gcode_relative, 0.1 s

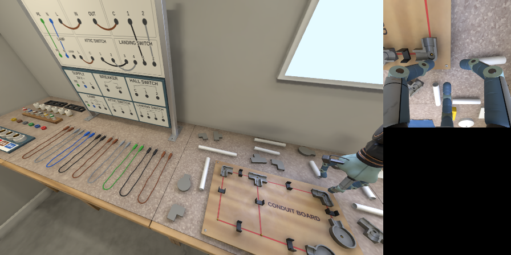R 386 -275 63, -1 -1 -100, 78 -63 0, 54, tips 0 -35 146, 30 17 146, -30 17 146. Base. Camera 69 224 543, 75 12 -65, 16 -99 0

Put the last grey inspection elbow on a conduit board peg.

G91 G1 X17.9 Y-16.0 Z0.5 A0.1 B-0.2 C7.3 S54.1
